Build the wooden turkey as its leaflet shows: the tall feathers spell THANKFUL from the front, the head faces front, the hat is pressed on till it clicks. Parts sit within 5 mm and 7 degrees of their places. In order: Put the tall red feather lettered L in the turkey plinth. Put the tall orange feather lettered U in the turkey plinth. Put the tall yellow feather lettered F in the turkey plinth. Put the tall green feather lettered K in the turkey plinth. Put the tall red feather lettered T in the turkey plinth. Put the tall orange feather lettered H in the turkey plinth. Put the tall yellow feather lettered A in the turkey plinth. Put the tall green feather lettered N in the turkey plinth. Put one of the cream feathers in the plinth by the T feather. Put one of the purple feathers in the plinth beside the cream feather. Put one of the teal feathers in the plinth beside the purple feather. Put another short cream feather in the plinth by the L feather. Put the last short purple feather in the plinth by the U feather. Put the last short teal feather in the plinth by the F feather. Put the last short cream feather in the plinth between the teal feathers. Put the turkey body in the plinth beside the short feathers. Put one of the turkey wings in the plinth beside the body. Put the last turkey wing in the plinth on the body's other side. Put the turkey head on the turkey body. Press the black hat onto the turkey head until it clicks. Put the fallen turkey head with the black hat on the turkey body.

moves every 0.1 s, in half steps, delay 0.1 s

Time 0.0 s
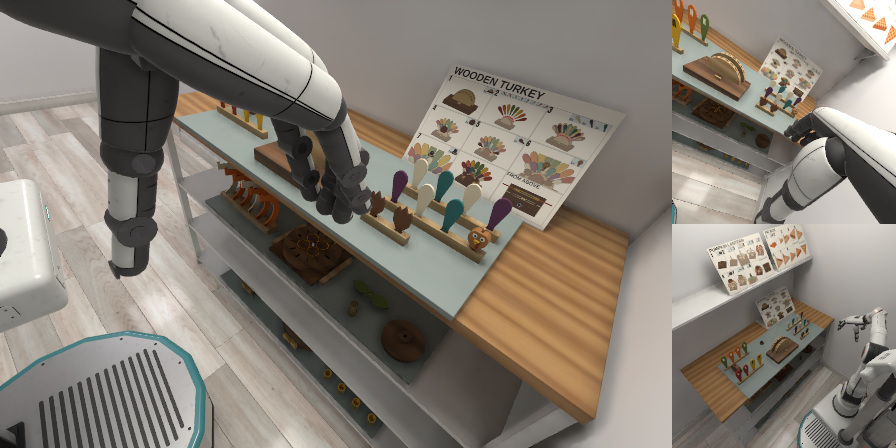C540 R489542301500600500578500563136t521485675i530648677m506649678r482650673l460647646e375460320

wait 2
Ri501500500m501500500r500485502l500497502
Ri503500500m502500500r501441491l502469509
Rm503500500r502416458l509424494
Ri503501500r503428424l511413455
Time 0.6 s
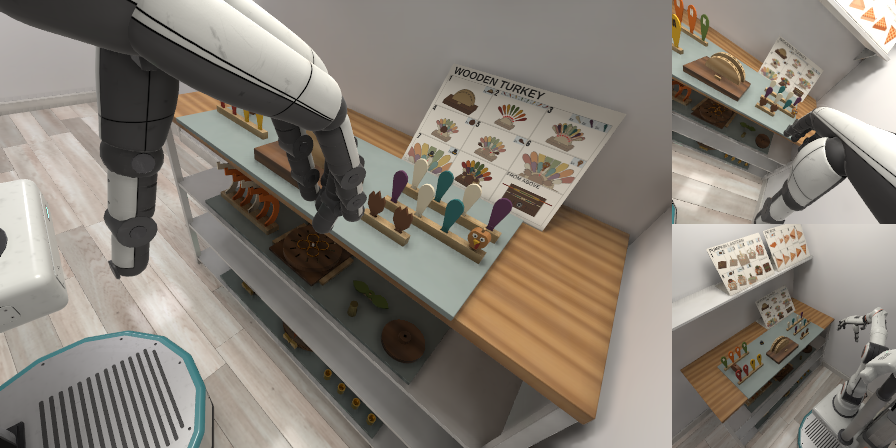C540 R489542301500600500578500563136t521485675i532648677m507649678r483609671l461627653e375460320

Rr501467433l506445432
Rr501494464l502484451
Rl501501481
Rr501500498l501502495
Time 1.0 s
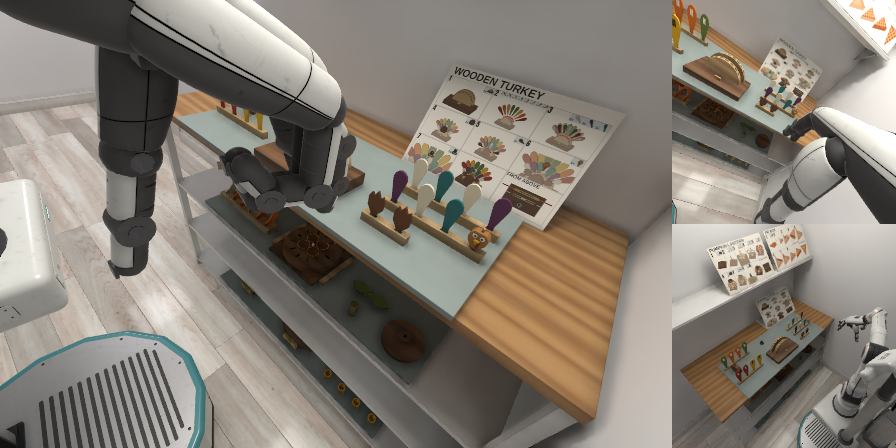C540 R489542301500600500578499563136t521484675i534648677m509649678r485557595l469554590e375460320

Rl500501495 B505501500
Rl500501496 B518503500
R502500504 B533506499
Rl501500499 B541508499
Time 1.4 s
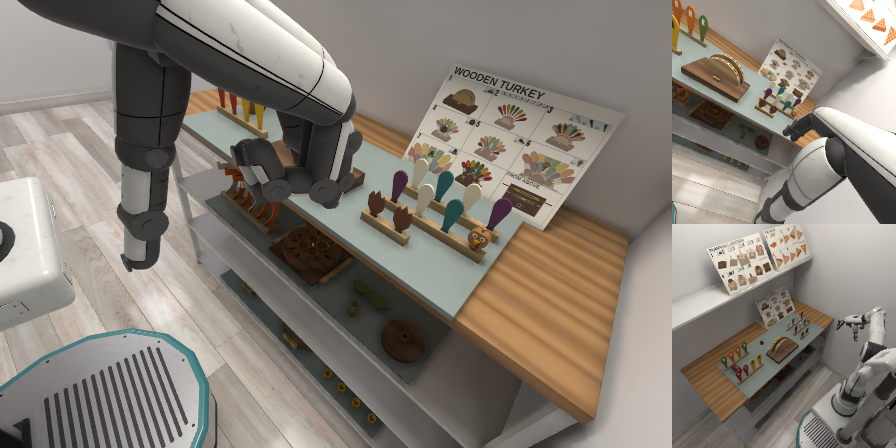C540 R492542304501600501578499563136t521484675i534648677m509649678r486557594l469556585e377460322

B538507499
B524504500
hold
hold
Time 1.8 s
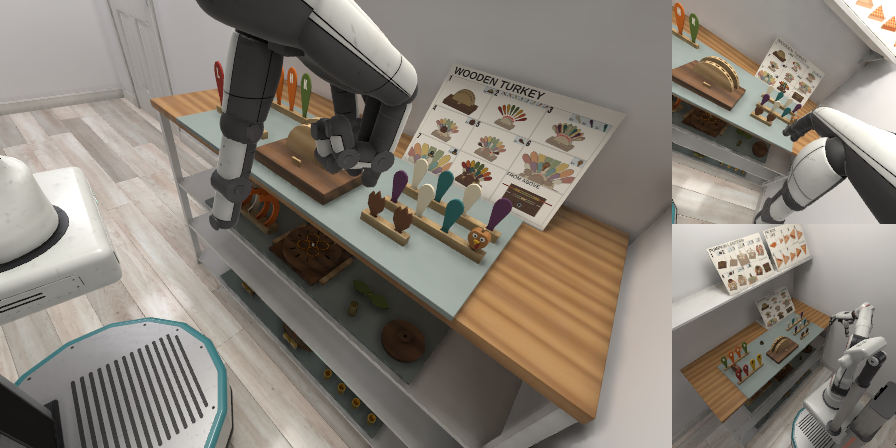C540 R502543315500600500578500563136t521484675i534648677m509649678r486557594l470556585e387460334

hold
hold
hold
hold
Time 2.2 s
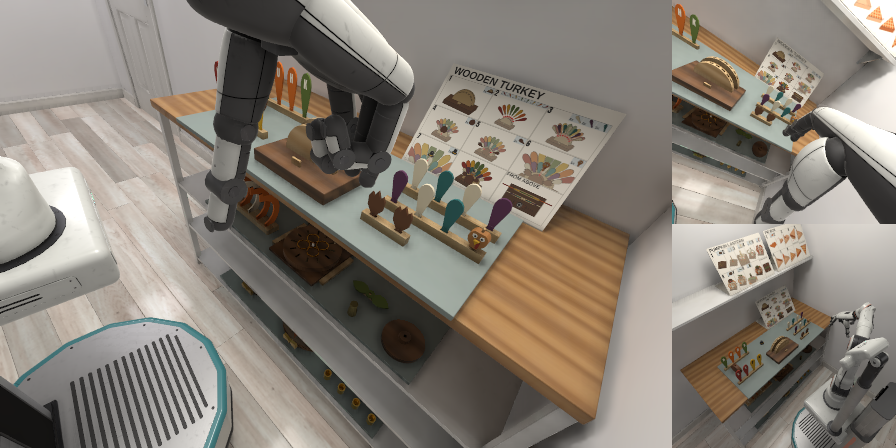C540 R501542314500600500578500563136t521484675i534648677m509649678r486557594l470556585e387460334

hold
R492498518498500502500t500502501i500498501m500498500
R484496540498498502500t500507502i500492501m500493500
R474494562496496504500t500512502i500488501m500488500
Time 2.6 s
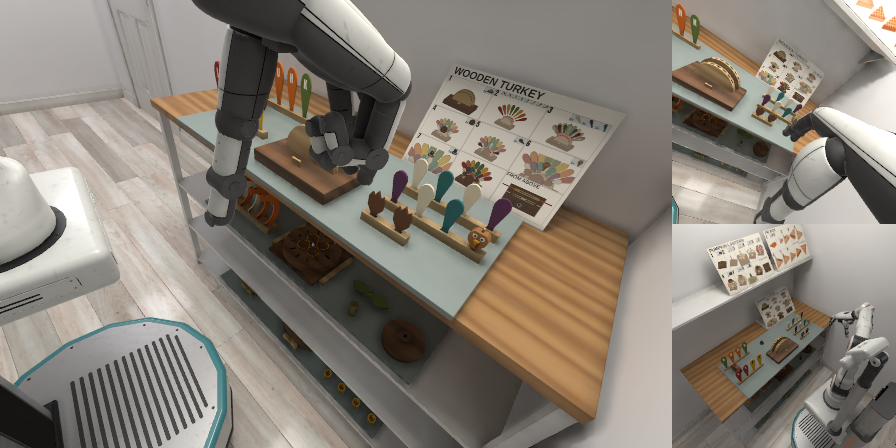C540 R500542317499600500578501563136t521485675i534647678m509648678r486557594l470556585e386460334

R468492578496496506500t500513501i500489500m500488500
R464490588494494506500i500490499m500488500
R462492596496494506500i500490500m500488500
R460492598496494504500i500489500m500488500
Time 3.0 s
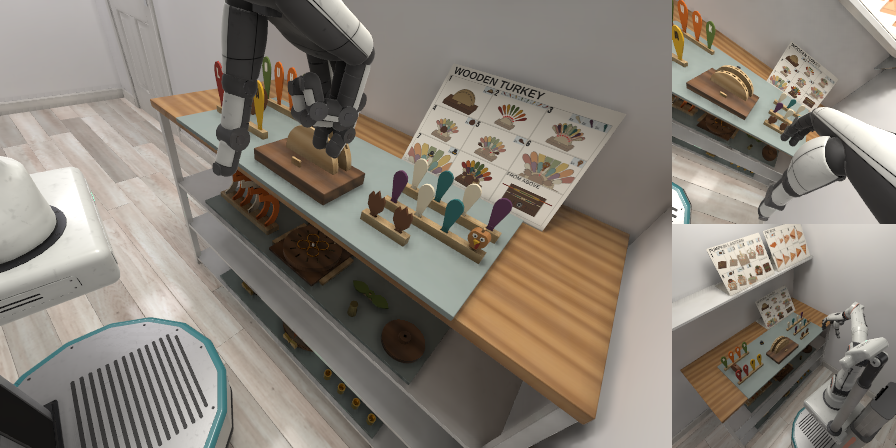C540 R493541334495600495575507566110t521500679i534631678m509633678r486557594l470556585e377461337

R460492596496492504500t500502498i500488500m500488500
R458494598496492504500t500508499i500489500m500488500
R460496596496492504500t500510500i500489500m500488500
R458498596498492504500t500511500i500488500m500488500
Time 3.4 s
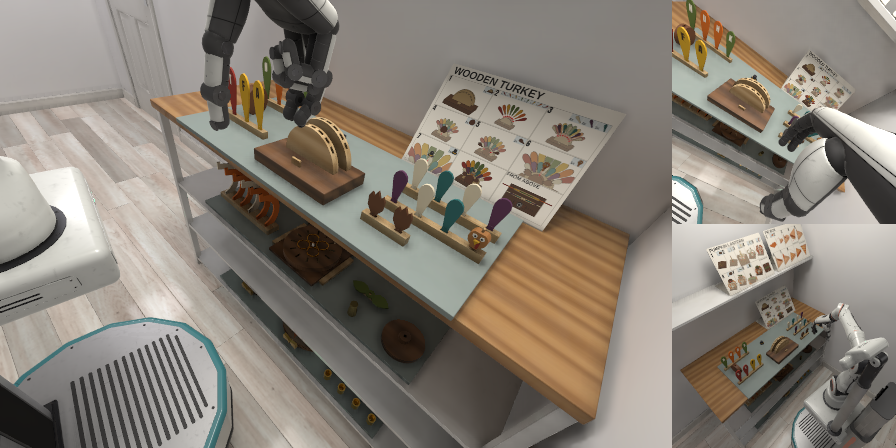C540 R483539358492599489571513569086t521507677i534615678m509615678r486557594l470556585e365463333

R456498596498490502500t500511500i500488500m500488500
R454500592498490502500t500511500i500488500m500488500
R452504594498490502500t500511500i500487500m500488500
R452506592498490502500t500511500i500487500m500488500
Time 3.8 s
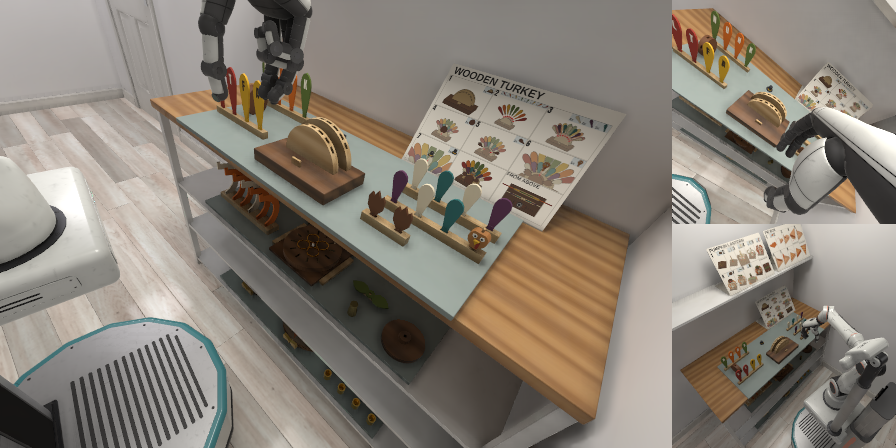C540 R474540376492599485566517573061t521519677i534601678m509602678r486557594l470556585e363463328

R452506592498492502500t500511500i500494500m500489500
R452506594500492500500t500511500i500494500m500495500
R452506596500492500500t500512500m500497500
R456506594500492500500t500512500
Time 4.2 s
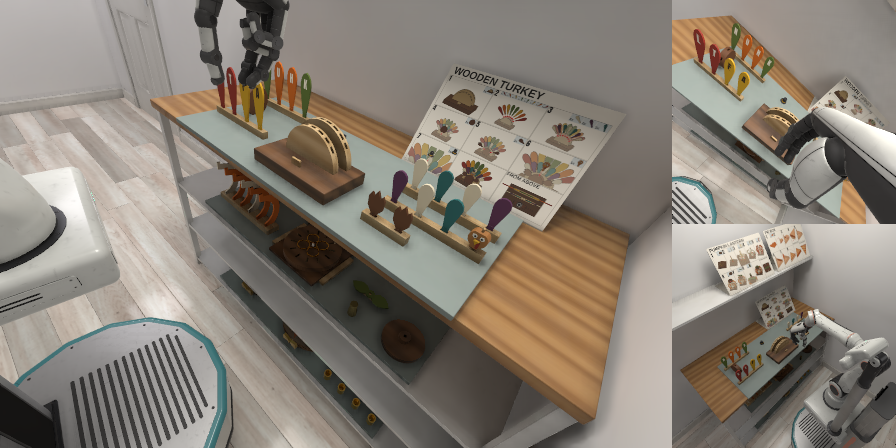C540 R464541397493598481561519576037t521532677i534591678m509590678r486557594l470556585e366463322

R460506596502494500500t500503499i500498499m500497499r500500499
R462504596502494498500t501509497i499495498m500495498r500501497l500500497
R464502596504496498500t500504500i500501500m501500500r500501500l501500500
R466500598506498498500t500508499i500498500m500498500r500500499l500500499
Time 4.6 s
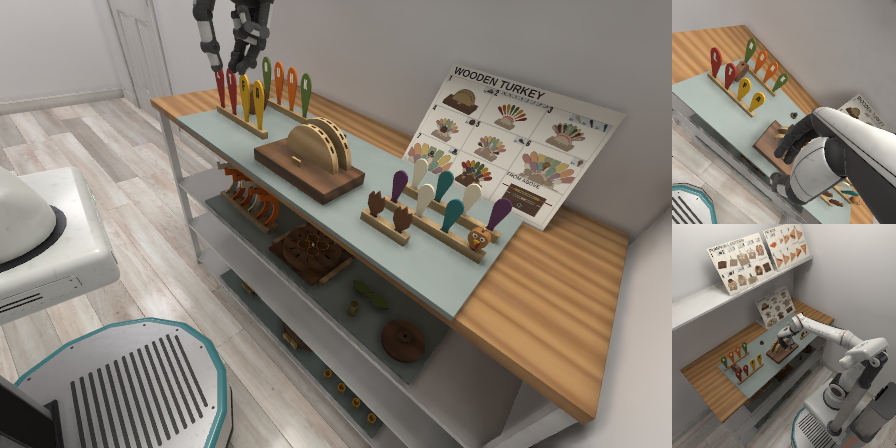C540 R455542418495598479558520579023t522542675i533586677m509587677r486557592l470556583e375462323

R468500598506498496500t501513497i499495499m500495498r500501496l500501497
R470500598506500496500t499499500i500501500m500502500r500500501l500500501
R472500598508500496500t499495502m500504501
R472502596508500496500r500500503l500500502
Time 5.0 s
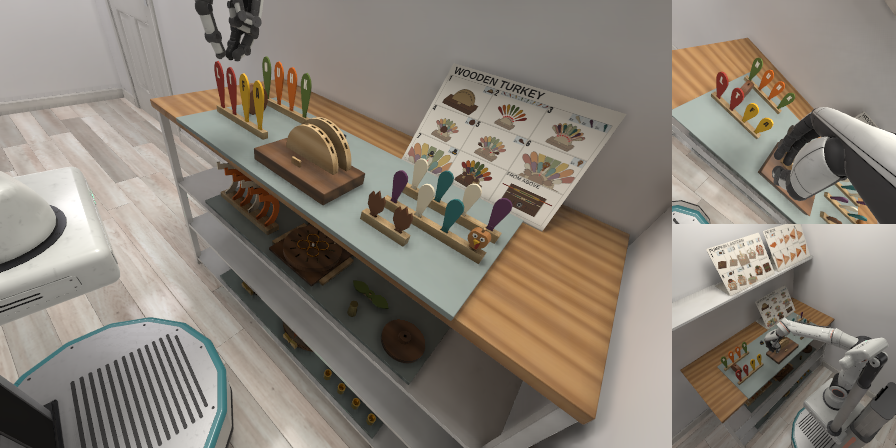C540 R448542440498598482558516580015t522549675i533586677m509586676r486557592l470556583e384460331

R468504596508502496500r500500501l500500501
R466506594510504496500
R466506596512504496500
R464506594512504498500
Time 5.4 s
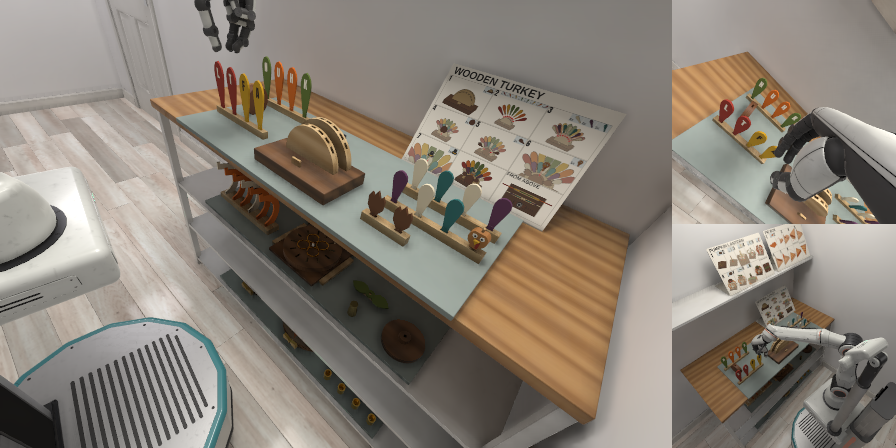C540 R441543462501599486560510579024t521543677i533589678m509589678r486557594l469556585e389461343

R462508592512502498500
R460510590514502498500
R458512590514504498500
R458512586514504498500
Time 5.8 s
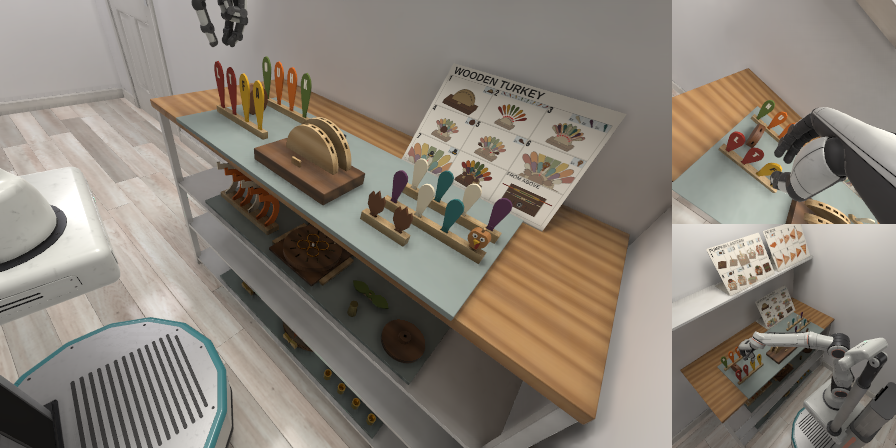C540 R431546485503600495562502578024t521543677i533589678m509589678r486557594l469556585e391464359

R456516584514504498500
R462524574514504498500
R470532560512502500500
R482538536508502500500
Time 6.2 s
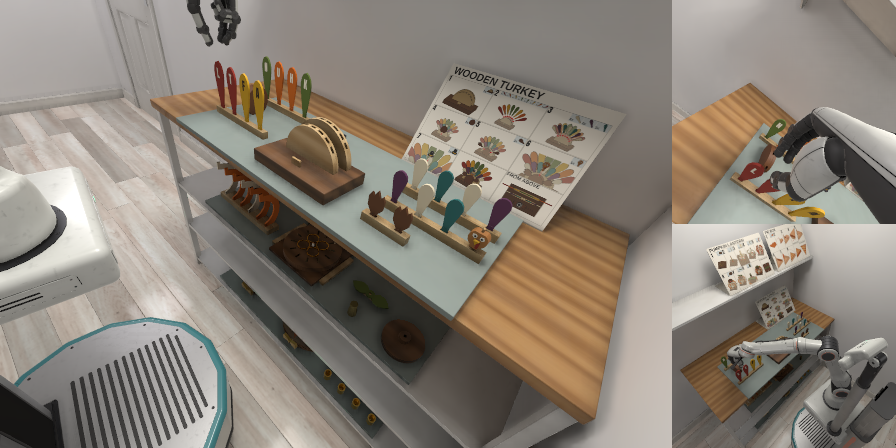C540 R423550501504600502564496577024t521543677i533589678m509589678r486557594l469556585e390467368

R494534514
R502520500
hold
R502498496
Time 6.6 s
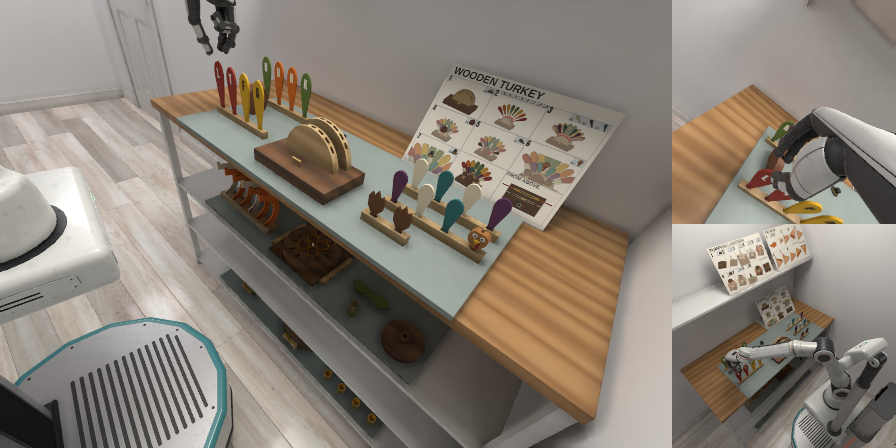C540 R422556504504600504565494576024t521543677i533589678m509589678r486557594l469556585e390469373

hold
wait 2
R502496496
hold
R500496496
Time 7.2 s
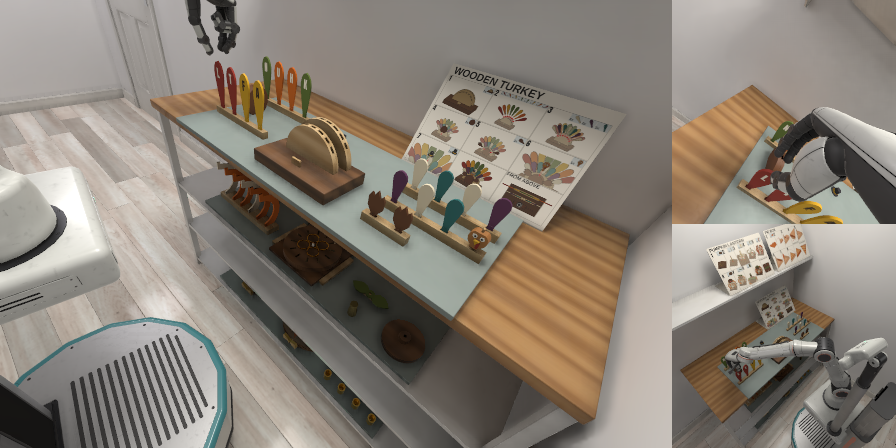C540 R422556504504600504565494576024t521543677i533589678m509589678r486557594l469556585e390469372

hold
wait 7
R500516496502500502500
R498536496
R498550496
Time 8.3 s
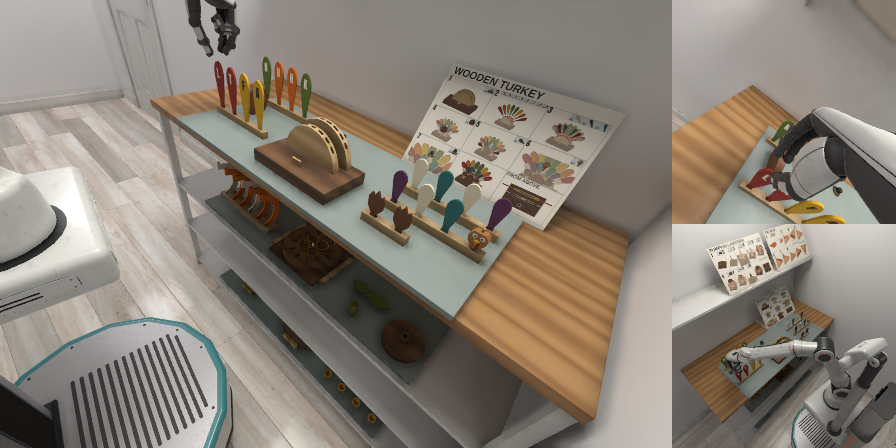C540 R422558504503600505565494576024t521543677i533589678m509589678r486557594l469556585e390469373

R498550498
R500548496
R500538496
R500520496
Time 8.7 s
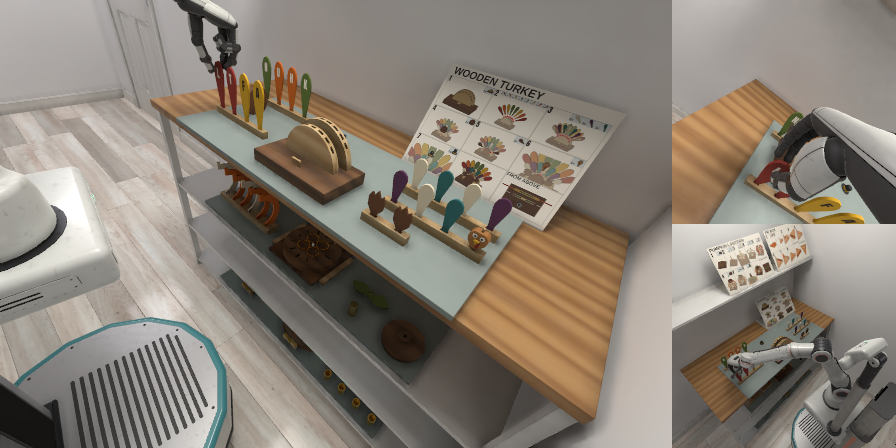C540 R421569504503600505565494576024t521543677i533589678m509589678r486557594l469556585e390471375

hold
hold
R500498496
Rt501509501i497495500m498495501
Rt501510500
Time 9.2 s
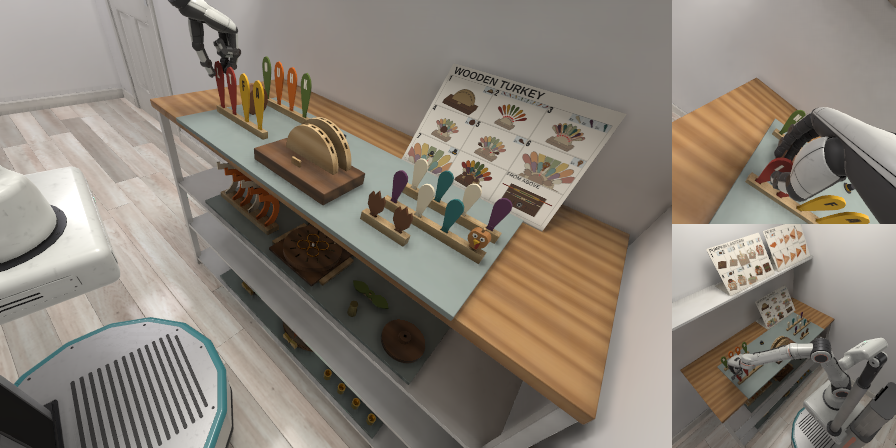C540 R421571504503600505565494576024t521544677i533589678m509589678r486557594l469556585e390471376

Rt501512499m498495501
Rt501509498i499495500m498494500
Ri499495500m499494500
Ri500495500m500494499
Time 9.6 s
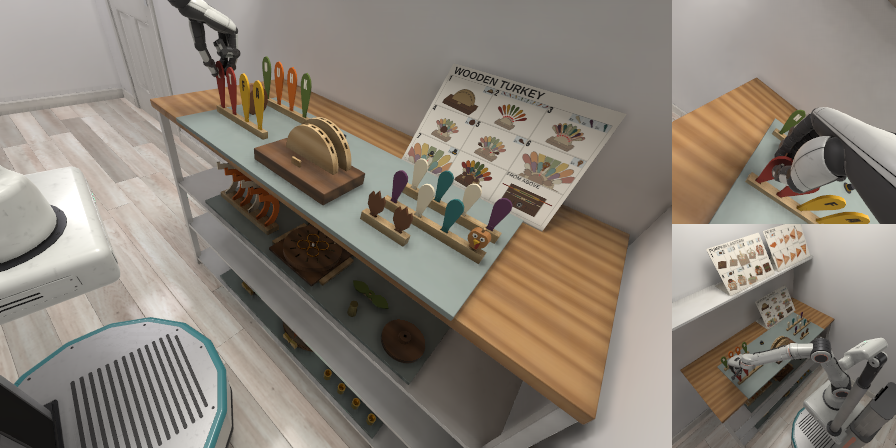C540 R421571504503600505565494576006t522556676i530583678m506583679r486557594l469556585e390471376

Rt500503499i500494499m500494498
Rt500506499i500493499m500493497
Rt499508498i499492498m500491496
Rt499511497i499490497m501491496
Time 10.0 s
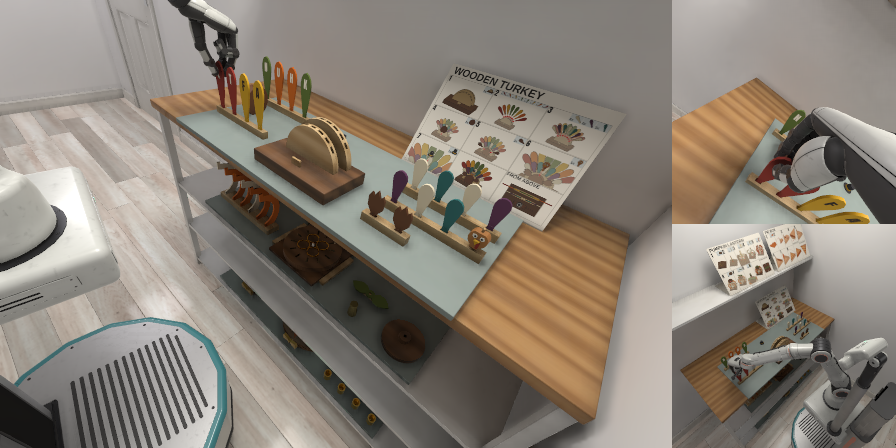C540 R421571504503600505565494576002t522555677i530579678m505578679r486557594l469556585e390471376

Rt499514495i498489496
Rm501494496
hold
R500496498
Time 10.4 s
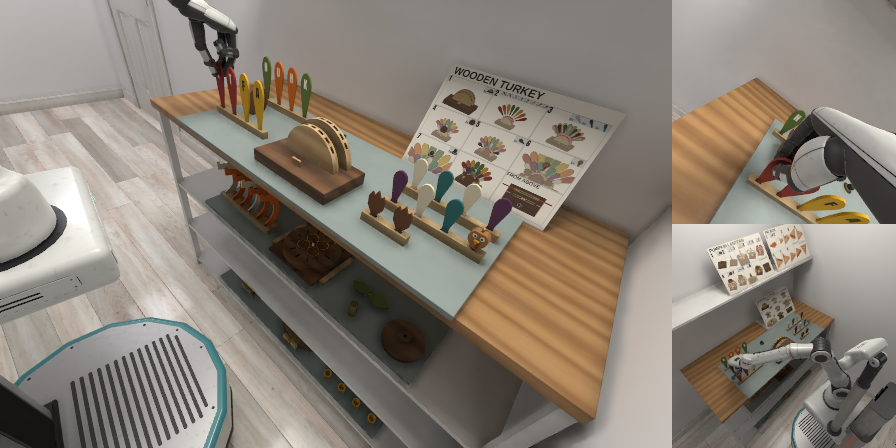C540 R421571504503600505565494576001t522555677i529578678m506576678r486557594l469556585e390471376

R500482498
R502464498
R504450498
R512444500500500502500
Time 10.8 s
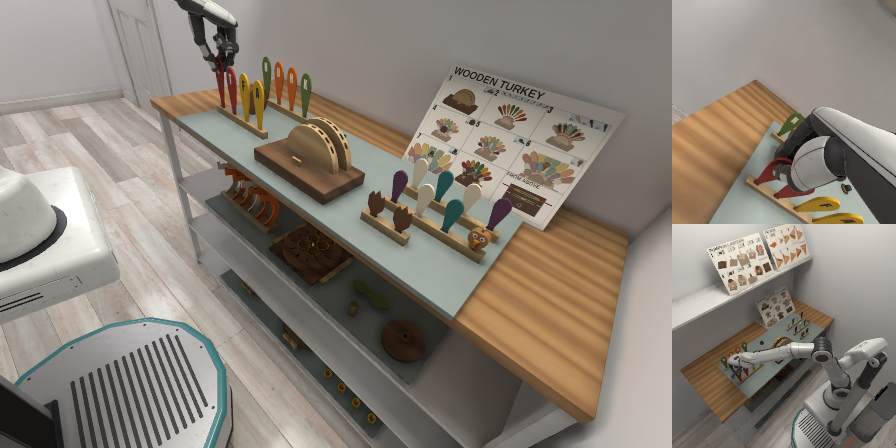C540 R422565504503600505565494576001t521555677i529578678m506576677r486557594l469556585e390470374

R526434500500502506500
R542422498502504510500
R560422492502506514500
R576426482500508516500
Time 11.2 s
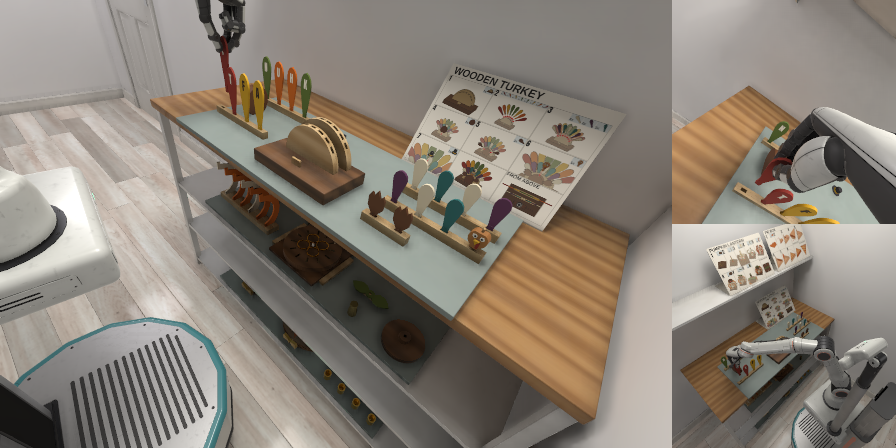C540 R428552504498600506567497574001t521555677i529578678m506576677r486557594l469556585e392469372

R586442470498508516500
R590454460496508516500
R594466452496510516500
R592476446496510516500
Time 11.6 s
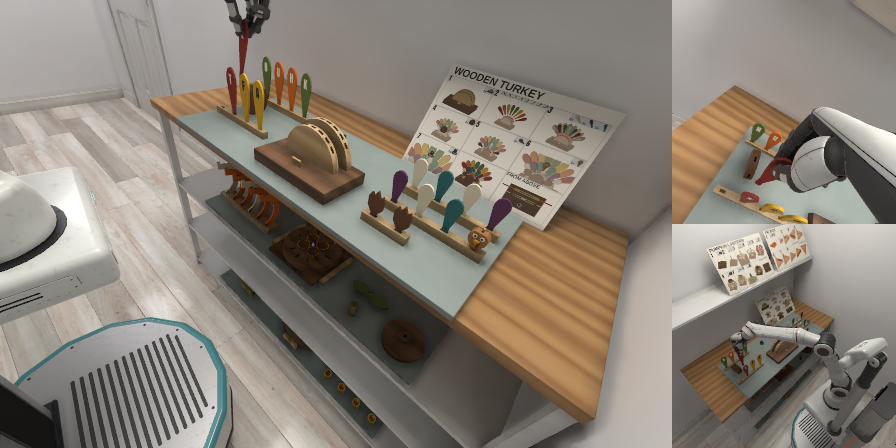C540 R446540498486599505571507570001t521555677i529578678m506576677r486557594l469556585e398469370

R590482440496508514500
R590484438498508514500
R588486434498508514500
R586490432498506512500
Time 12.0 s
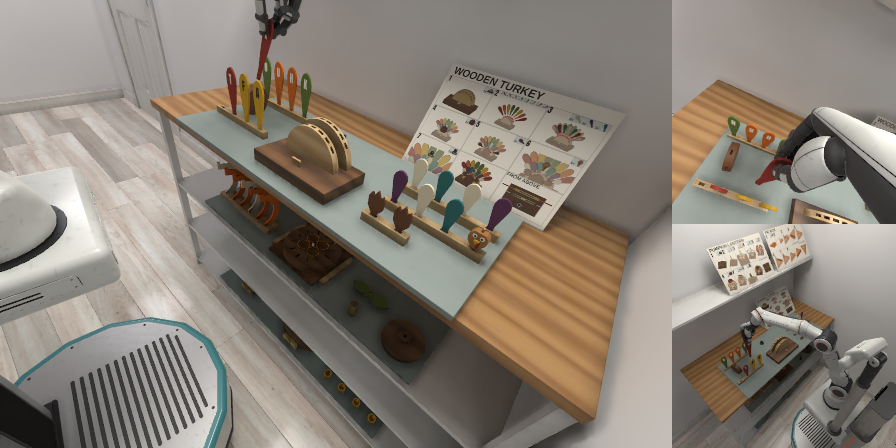C540 R465537485475597504574516565001t521555677i529578678m506576677r486557594l469556585e405469368

R584492430500506512500
R582494430500506512500
R580496428500504510500
R582500426502504510500
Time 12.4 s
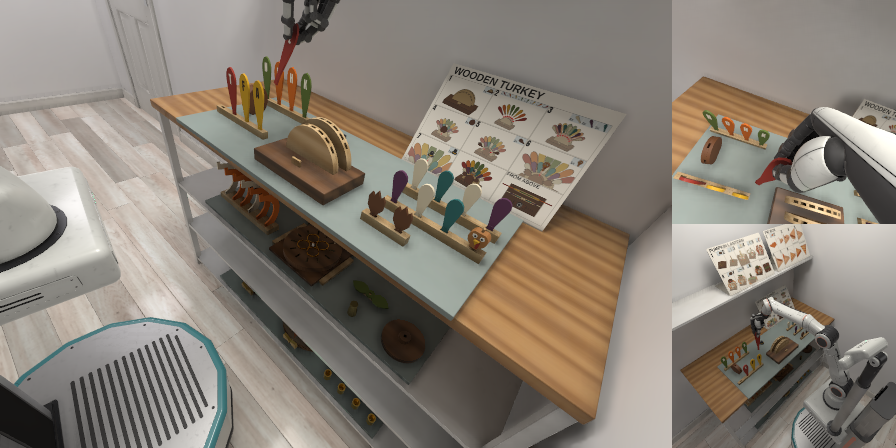C540 R483535470466594505575523562001t521555677i529578678m506576677r486557594l469556585e412470365

R580500426504504508500
R578502426502504508500
R578504424504504508500
R578506424506504508500
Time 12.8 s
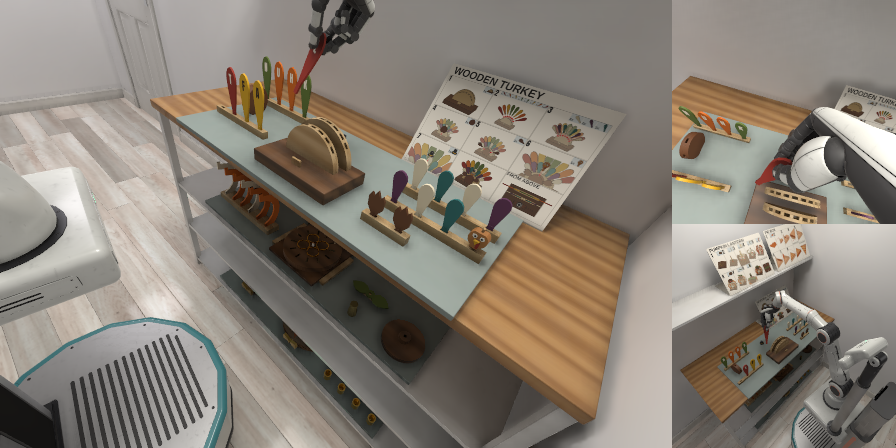C540 R503536452460591510575527561001t521555677i529578678m506576677r486557594l469556585e422473361

R576506426506504508500
R578508424508504508500
R578512424510504508500
R576512424512504508500
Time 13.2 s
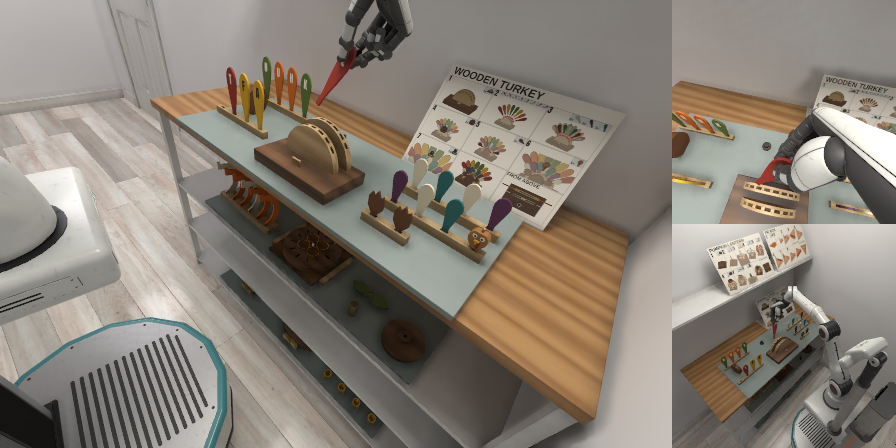C540 R519538436454587517575527561001t521555677i529578678m506576677r486557594l469556585e433477357

R576512424514502508500
R576514424518502508500
R574518424522502508500
R570522420526500508500
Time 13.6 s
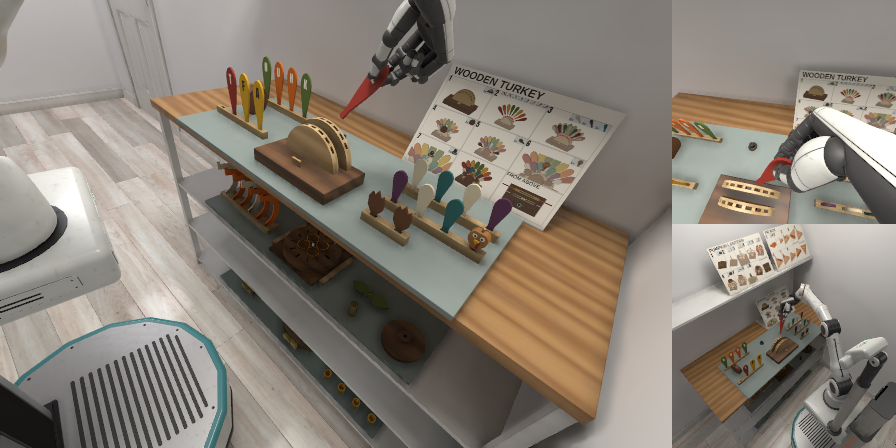C540 R536541421450582528574523563001t521555677i529578678m506576677r486557594l469556585e446486351

R564526418530498506500
R556530418534498506500
R538534430536496504500
R520538444536496500500
